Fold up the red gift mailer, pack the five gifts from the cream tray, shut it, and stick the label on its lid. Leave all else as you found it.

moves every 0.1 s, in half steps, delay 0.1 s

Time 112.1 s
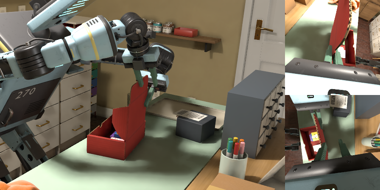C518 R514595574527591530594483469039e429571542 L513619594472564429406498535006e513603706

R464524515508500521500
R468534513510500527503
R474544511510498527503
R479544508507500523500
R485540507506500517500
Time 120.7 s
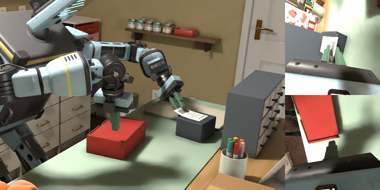C518 R490627553508597523595500468000e412585521 L552631626543554428453582533010e503602738

hold
L498506500
hold
hold
L498502500
L502486500
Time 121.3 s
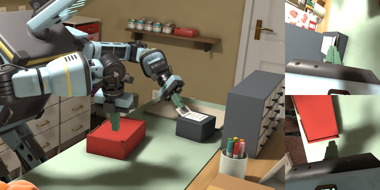C518 R490627553508597523595500468000e412585521 L552631625544553428453582532000e503602737

L505466497
L511450492
L511448485
L505432476500498500500
L487424468500496500500
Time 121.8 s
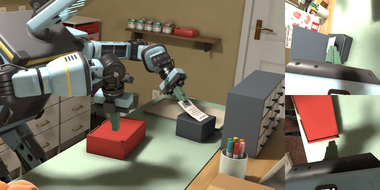C518 R490627553508597523595500468000e412585521 L554622624543554428453582533000e504599735

L450446455500492500500
R500500500 L417482445502490500500e518486458
L404500442502490500500
L401504443500488500500
L399506443500488500500
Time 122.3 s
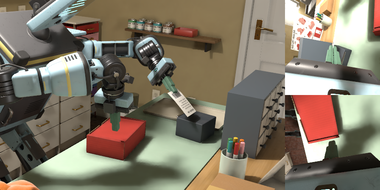C518 R490627553508597523595500468000e412585521 L539611611548554431451582530000e509595724

L399506443500490500500
L401506443500490500500e517494403
L401506443500488500500e513488391
L403506444500488500500e502488381
L401506445500490500500
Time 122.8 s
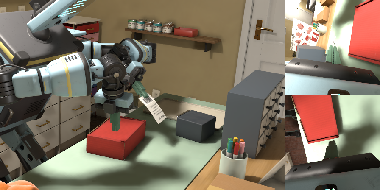C518 R490627553508597523595500468000e412586521 L512613596555554437448582524000e514594699

L405504446500490500500
L412506451502490500500
L431504461502492500500
L454502473500496500500
L477500488
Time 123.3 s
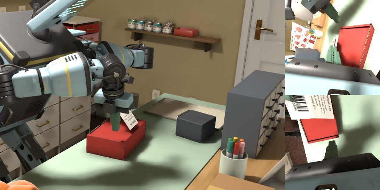C518 R490627553508597523595500468000e412586521 L488614582561554442446582520000e509592668

hold
L500500500500500500500
hold
R500500502 L500504498
R508500517 L502520498
